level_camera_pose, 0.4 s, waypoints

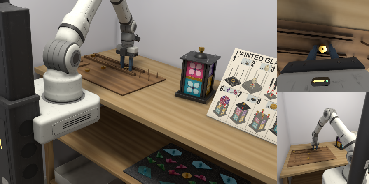R -30 604 1745, 0 100 0, 86 0 -51, 39. Base. Camera 626, 2 39 92, 100 -6 0
R493651686500600500586500449039 B500500500

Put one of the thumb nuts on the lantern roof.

R492651686500600500586500449000
